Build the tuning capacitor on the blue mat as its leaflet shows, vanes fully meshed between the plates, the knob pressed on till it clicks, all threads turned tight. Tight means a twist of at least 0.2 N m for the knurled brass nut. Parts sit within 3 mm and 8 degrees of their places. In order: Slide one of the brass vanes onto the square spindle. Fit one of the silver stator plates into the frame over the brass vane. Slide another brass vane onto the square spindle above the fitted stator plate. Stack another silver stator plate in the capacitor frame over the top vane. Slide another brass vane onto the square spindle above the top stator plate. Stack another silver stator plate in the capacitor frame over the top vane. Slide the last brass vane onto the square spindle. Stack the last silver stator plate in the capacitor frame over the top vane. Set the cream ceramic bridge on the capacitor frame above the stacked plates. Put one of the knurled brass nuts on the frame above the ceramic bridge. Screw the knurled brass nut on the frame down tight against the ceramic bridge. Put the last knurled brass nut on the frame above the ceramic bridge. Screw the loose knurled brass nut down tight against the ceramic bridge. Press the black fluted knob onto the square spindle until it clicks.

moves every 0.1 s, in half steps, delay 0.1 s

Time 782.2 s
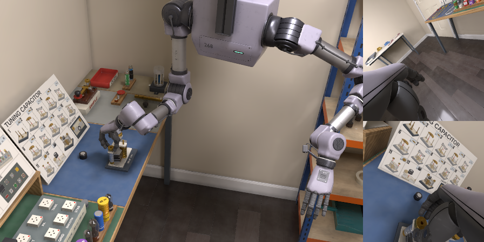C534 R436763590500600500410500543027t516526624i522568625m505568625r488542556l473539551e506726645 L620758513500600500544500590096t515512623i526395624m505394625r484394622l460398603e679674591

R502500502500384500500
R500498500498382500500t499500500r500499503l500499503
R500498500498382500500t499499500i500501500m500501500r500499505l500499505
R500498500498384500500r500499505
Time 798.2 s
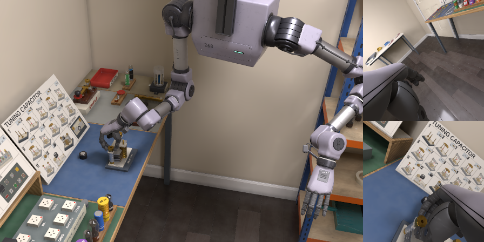C534 R437763590501600499406501534019t515530624i522564624m505563625r488543556l472539551e507726648 L620758513500600500544500590096t515512623i526395624m505394625r484394622l460398603e679674591

R495498503502546500500t501500500m500501500
R497500503t501500500i500502500
Rm500502500
Rt501500499i500503500m500503500
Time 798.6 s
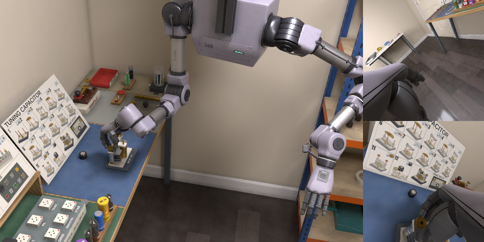C534 R436763591499600500425500566024t514526625i522565624m505564625r488542556l473538552e503726639 L620758513500600500544500590096t515512623i526395624m505394625r484394622l460398603e679674591

R498500500t501500499i500502500
R498500498500496498500t502501499i500501500
R500500498500492498500i500499500
R500500500500472500500
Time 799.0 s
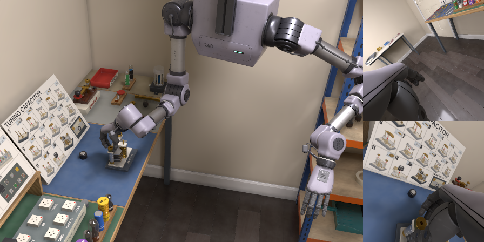C534 R436763591500600500424500565027t515525624i522568624m505567625r488542556l473538552e503726639 L620758513500600500544500590096t515512623i526395624m505394625r484394622l460398603e679674591

R502502500500448500500
R502502500500420500500
R502502500500398500500
R500500502500386500500t499499500m500501500r500499502l500500502
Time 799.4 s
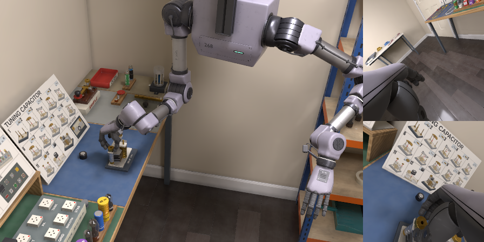C534 R436763590501600500407500537026t516526624i522567624m505567625r488542556l473538552e507726647 L620758513500600500544500590096t515512623i526395624m505394625r484394622l460398603e679674591

R502500502498382500500
R500498502498382500500
R500498502498384500500i500501501m500501501r500500504l500499503
R500498500498382500500t500499501i500502501r500499506l500499504
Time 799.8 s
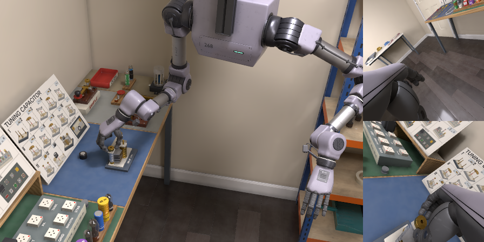C534 R436763591500600501410501457027t515525624i522567624m505568625r488541558l473538554e503725668 L620758513500600500544500590096t515512623i526395624m505394625r484394622l460398603e679674591

R502500500498382498500l500499504
R502500500498382498500m500501500r500500504l500500503
R500498500498382498500i500501500
R500500502498384498500r500500502
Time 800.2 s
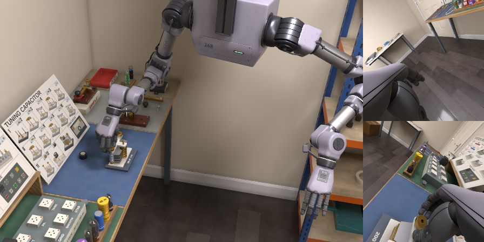C534 R437763591499600502472501404030t515524625i522568625m505569626r489540564l473537558e478716687 L620758513500600500544500590096t515512623i526395624m505394625r484394622l460398603e679674591

R500498502499384496500l500500501
R498498502499384496500
R498498500499386496500t499502500i500499500m500499500
R500498498499400496500t499505500i500495500m500495500
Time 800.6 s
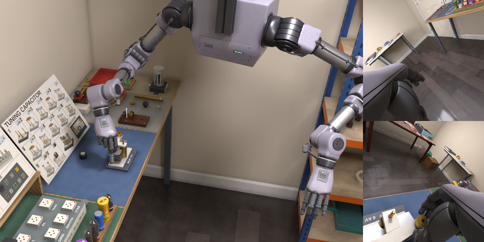C534 R436764591499600501550501414030t516524625i522569625m505569625r489540566l473537559e455706684 L620758513500600500544500590096t515512623i526395624m505394625r484394622l460398603e679674591

R502498498501422496500t500505500
R502498500500456498500t500504499i500498499m500498499
R500498500500488498500t501508498i500497499m500497499r500500498l500500498
R500500502502524500500t501513496i500495498m500496498r500500497
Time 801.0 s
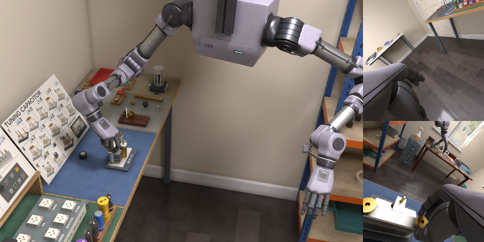C534 R437763591500600500589500454022t515528625i522565625m505565625r489540566l473537560e453710669 L620758513500600500544500590096t515512623i526395624m505394625r484394622l460398603e679674591

R500500502502552500500t501513496i500494499m500495498l500500497
R500500500500580500500i499493499m500494498r500500497
R500500500500604500500r500500497l500500498
R500500500500616500500l500500498
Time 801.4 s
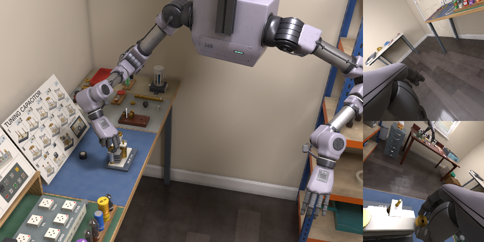C534 R436763591500600501569501428019t515531624i522565625m505565625r489540563l473537557e453707678 L620758513500600500544500590096t515512623i526395624m505394625r484394622l460398603e679674591

R500500498500616502500i499493498r500500497l500500498
R500500498500616502500l500500498
R500500498500616502500t501511497r500501497l500501498
R498500500500616502500
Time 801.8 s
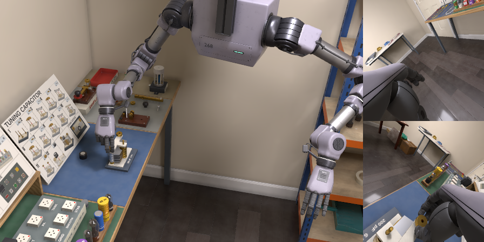C534 R437763591501600501494501400019t515531624i522565625m505564625r489540559l473537554e468711689 L620758513500600500544500590096t515512623i526395624m505394625r484394622l460398603e679674591

R498500500500618502500
R496500499502618502500t501512497m500496498r500501498l500501498
R496500499503618503500
R496500499503616503500
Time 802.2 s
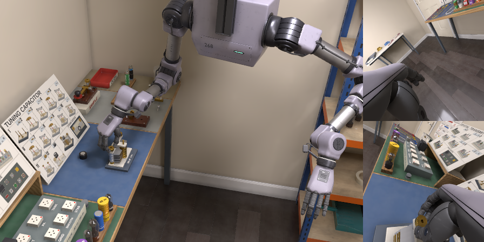C534 R437763590501600499422501437019t515530624i522564625m505564624r488541557l473538553e497723676 L620758513500600500544500590096t515512623i526395624m505394625r484394622l460398603e679674591

R496500501504618501500m500497499r500502499l500501499
R496500501502616500500
R496500501504614501500t501511497i500495499r500501500
R496498501504598501500t501505499i500498500m500499500r500499500
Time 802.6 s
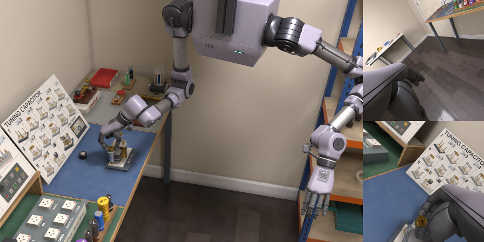C534 R437763590501600499401501515019t515530624i522564625m505563624r488543555l472540551e508726653 L620758513500600500544500590096t515512623i526395624m505394625r484394622l460398603e679674591

R495498503504576501500t501500500i500501500m500501500l500499500
R497500503502542500500t501500500r500499500
R498500502502510498500t501500500i500502500m500501500
R500500502500476498500t501500500m500502500
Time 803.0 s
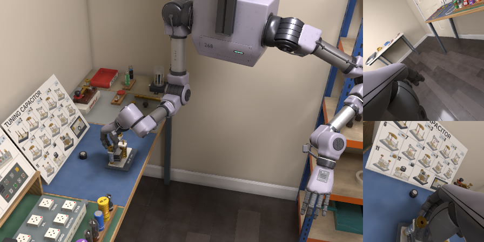C534 R436763590500600500423500564022t514527625i522564625m505564624r488542555l472539551e504726640 L620758513500600500544500590096t515512623i526395624m505394625r484394622l460398603e679674591

R498500502500450500500t500499500i500503500m500503500
R500502502500420500500t500498499
R502502502500400500500m500501500
R502500502500388500500
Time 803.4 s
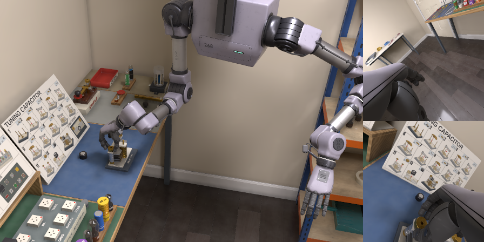C534 R436763590500600500407500536026t515526625i522567625m505567624r488542556l473539551e507726647 L620758513500600500544500590096t515512623i526395624m505394625r484394622l460398603e679674591

R500500502500384500500r500499502l500500502
R500500500498382500500i500501500m500501500r500499505l500499504
R500498500498382500500t500499501m500502501r500498506l500499506
R500498500498382500500i500501500r500499506
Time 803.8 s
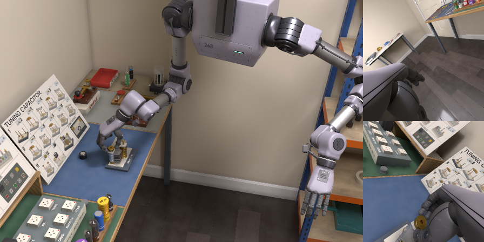C534 R436764590500600501409501459027t515525624i522568625m505567624r488541558l473539553e504725667 L620758513500600500544500590096t515512623i526395624m505394625r484394622l460398603e679674591

R500498500498384500500r500499505l500500504
R500500502498382498500r500500504l500500503
R500500502498382498500m500501500
R500500502498384498500
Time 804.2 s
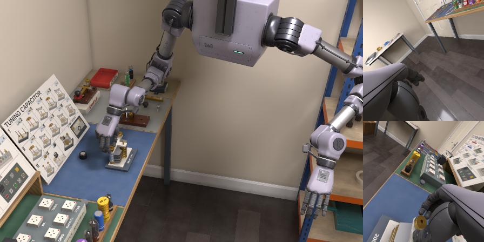C534 R437763591499600501468501405030t515524625i522569625m505569625r489540564l473538558e479716686 L620758513500600500544500590096t515512623i526395624m505394625r484394622l460398603e679674591

R500498500499386496500r500500501
R500498500499400496500
R498496500498422498500
R502498500498454498500
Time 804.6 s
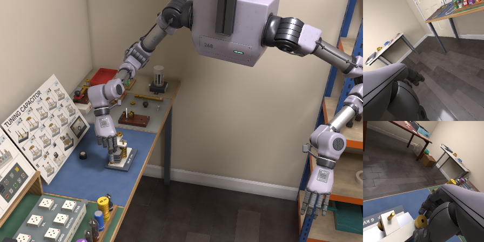C534 R436763591499600501544501410030t515524625i522569625m505570625r489540566l473538559e456706685 L620758513500600500544500590096t515512623i526395624m505394625r484394622l460398603e679674591

R502500500500480498500
hold
hold
R502498498t500502500m500499500
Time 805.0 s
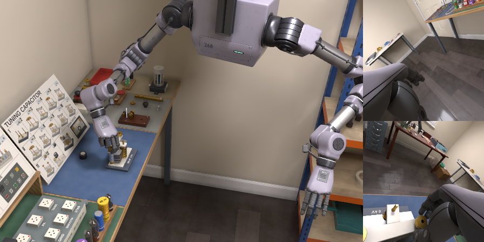C534 R437763591500600500561500421030t515524625i522569625m505570625r489540566l473538559e453706681 L620758513500600500544500590096t515512623i526395624m505394625r484394622l460398603e679674591

R503498497t500506500i500496500m500496500
Rm500495500
Rt500506500i500496500m500495500
Rt500500499i500496500m500495500
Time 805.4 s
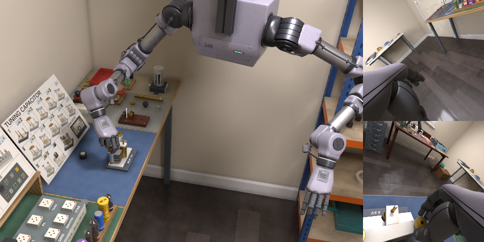C534 R437763590500600500561500421023t515528625i522566625m505566625r489540566l473538559e454707680 L620758513500600500544500590096t515512623i526395624m505394625r484394622l460398603e679674591

Ri500496500m500495500
Ri500496500m500500499
Rt501512497i500497499m500497498r500500499
Rt503532489i499489496m500489494r500500497l500500498
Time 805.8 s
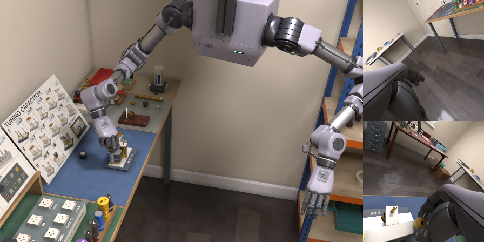C534 R437763590500600500561500421022t515526624i522563625m505563625r489540566l473538559e454707680 L620758513500600500544500590096t515512623i526395624m505394625r484394622l460398603e679674591

Rt505544479i499482492m500481491
Rt504535485i499484494m500484493r500500497l500500497
Rt504535484i499483493m500483492r500500497
R502500498500502500500t506541478i498479491m500480490l500500498
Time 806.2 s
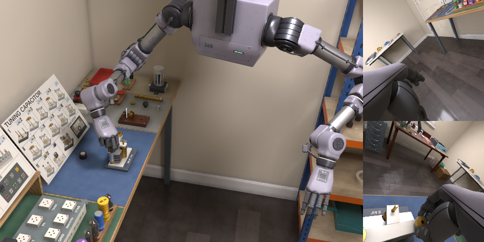C534 R437763591500600500561500421017t515531624i522563625m505562624r489540562l473538556e453707681 L620758513500600500544500590096t515512623i526395624m505394625r484394622l460398603e679674591

R502500498500516500500t507545475i498477490m500478489r500500497l500500498
R502500498500530500500r500500497l500500498
R500500498500536500500l500500498
R500500498500540500500t509545474r500501497l500501498
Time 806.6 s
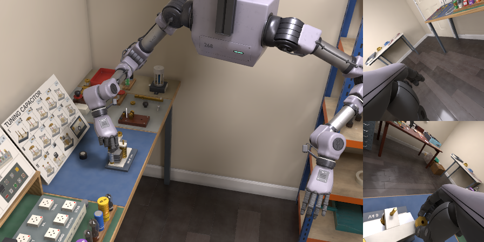C534 R437763591500600501550501413016t513531624i522562625m505563625r489540559l473538554e455706683 L620758513500600500544500590096t515512623i526395624m505394625r484394622l460398603e679674591

R500500498498540500500
R500500498498540500500
R500500498500540500500r500501499l500501498
R500500498500540502500t509542477i498479491m500479489r500502499
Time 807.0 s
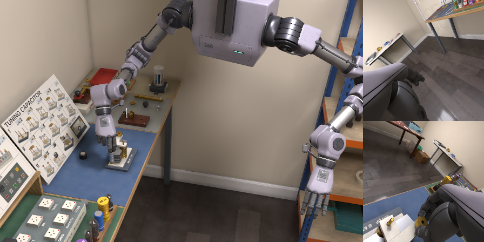C534 R437763591501600500523500403016t513531624i522562625m505563625r488541557l473539553e459707688 L620758513500600500544500590096t515512623i526395624m505394625r484394622l460398603e679674591

R500500498500538502500t509543477m500478489
R500500498500540500500t509545474i498478490m500477488l500501499
R500500498500538500500
R500500498502538500500
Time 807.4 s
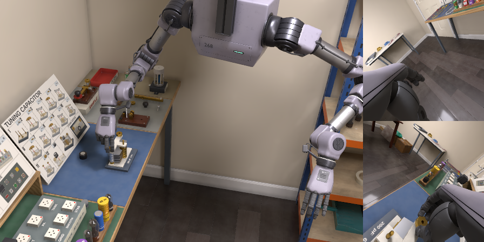C534 R437763590501600500495500400016t513531624i522562625m505563625r488543556l472540551e467710689 L620758513500600500544500590096t515512623i526395624m505394625r484394622l460398603e679674591

R500500500502538500500
R498500500500540500500
R498500500500540502500
R500500500502540502500
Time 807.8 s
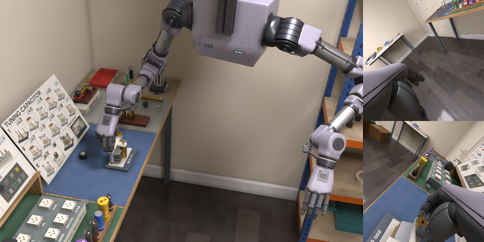C534 R437763590501600500468500405016t513531624i522562625m505563625r488543556l472540551e477715688 L620758513500600500544500590096t515512623i526395624m505394625r484394622l460398603e679674591

R498500500502540500500t511544475
R498500500500538500500t510539480i498481492m500480490
R500500500500538500500t510541478i498480491m500479489
R500500500502540500500t509545474i498477489m500478488
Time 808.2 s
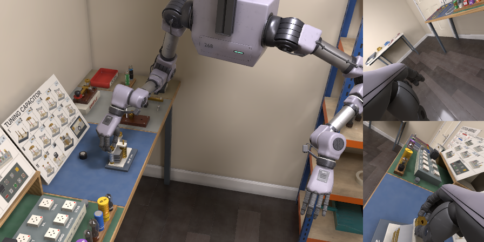C534 R437763590501600500441500420016t515531624i522563625m505563625r488543556l472540551e490721681 L620758513500600500544500590096t515512623i526395624m505394625r484394622l460398603e679674591

R500500500502540500500
R500500500500540500500i498477490
R500500500500540500500
R500500500502540500500
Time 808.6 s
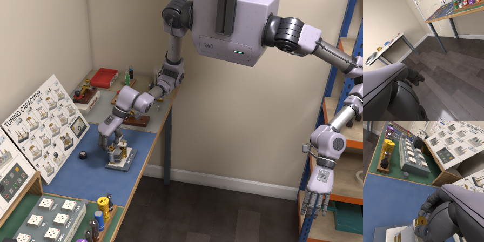C534 R437763590501600500422500437016t515532624i522563625m505562625r488543556l472540551e497723676 L620758513500600500544500590096t515512623i526395624m505394625r484394622l460398603e679674591

R500500500502538502500
R500500502500538500500
R500500502500528500500
R500500502502520500500
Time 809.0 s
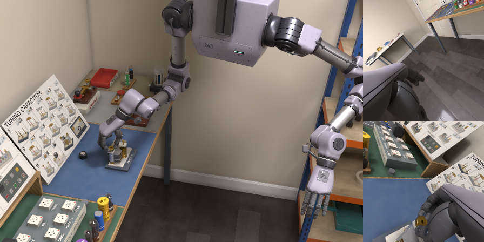C534 R437763590501600500408500460016t514532624i522563625m505563625r488543556l472540551e504725668 L620758513500600500544500590096t515512623i526395624m505394625r484394622l460398603e679674591

R500500502502514500500
R500500502500514500500
R500498502500514500500
R500500502500514500500
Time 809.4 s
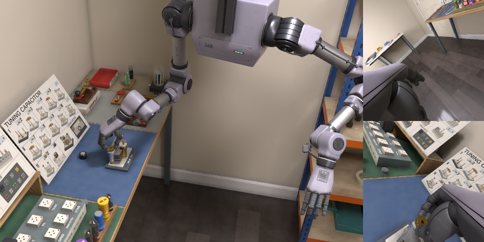C534 R437763590500600500405500469016t514532624i522563625m505563625r488543556l472540551e506726665 L620758513500600500544500590096t515512623i526395624m505394625r484394622l460398603e679674591

R500500502500514500500
R502500502500514500500
R500500502502514500500
R500500502502514500500
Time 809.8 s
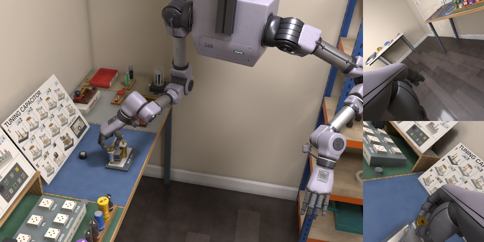C534 R437763590500600500402500478016t513532624i522563625m505563625r488543556l472540551e508726662 L620758513500600500544500590096t515512623i526395624m505394625r484394622l460398603e679674591

R500498502500514500500
R499500504500514500500
R501500504500514500500
R501500504500514498500
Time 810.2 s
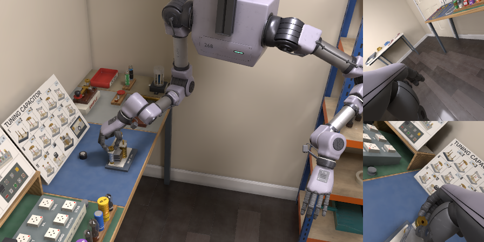C534 R437763590500600500401500487016t513532624i522562625m505563625r488543556l472540551e509726660 L620758513500600500544500590096t515512623i526395624m505394625r484394622l460398603e679674591

R499500504502514498500t512544475m500477488
R501500504502514500500
R501500504500514500500
R500500502500498500500
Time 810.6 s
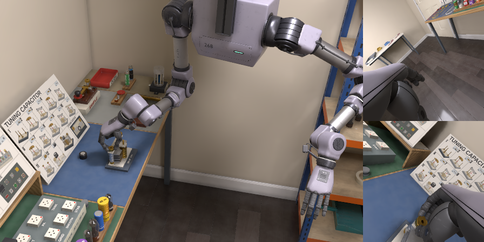C534 R437763590500600500400500496016t514532624i522563625m505563625r488543556l472540551e509726657 L620758513500600500544500590096t515512623i526395624m505394625r484394622l460398603e679674591

hold
hold
hold
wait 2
R500500502500506500500
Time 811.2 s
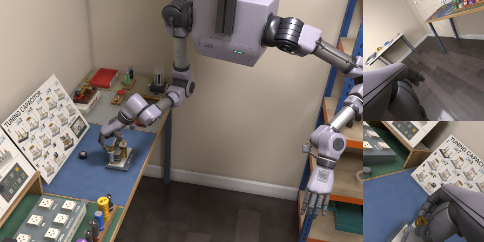C534 R437763590500600500400500494016t515532624i522563625m505563625r488543556l472540551e509726658 L620758513500600500544500590096t515512623i526395624m505394625r484394622l460398603e679674591

R500500502500510500500
R500500500500514500500
R500500502500514500500
R500500502500514500500
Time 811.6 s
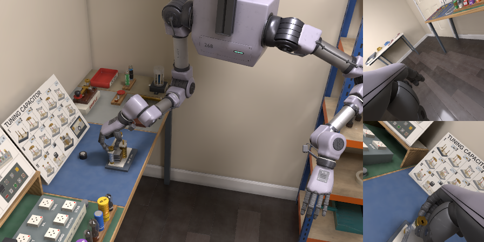C534 R437763590500600500400500500016t514532624i522562625m505563625r488543556l472540551e509726656 L620758513500600500544500590096t515512623i526395624m505394625r484394622l460398603e679674591

R500500502500512500500
R500500502500510500500
R500500502500508500500
R500500502500500500500
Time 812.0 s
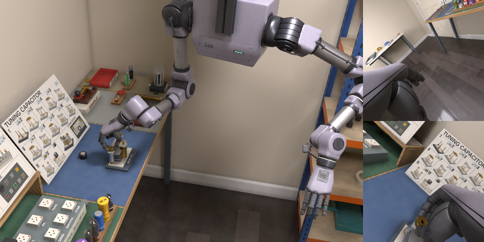C534 R437763590500600500400500507016t514532624i522562625m505563625r488543556l472540551e509726655 L620758513500600500544500590096t515512623i526395624m505394625r484394622l460398603e679674591

Rt512544474i498476489
hold
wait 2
R500500500500500500500
R500500500500488500500
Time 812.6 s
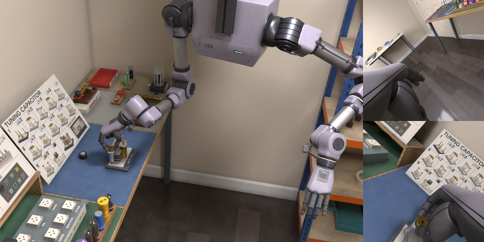C534 R437763590500600500400500505016t515532624i522563625m505563625r488543556l472540551e509726655 L620758513500600500544500590096t515512623i526395624m505394625r484394622l460398603e679674591

R500500500500478500500
R500500500500474500500
R500500500500480500500t508535484i498481493m500483492
Rt501513496i499493498m500494498
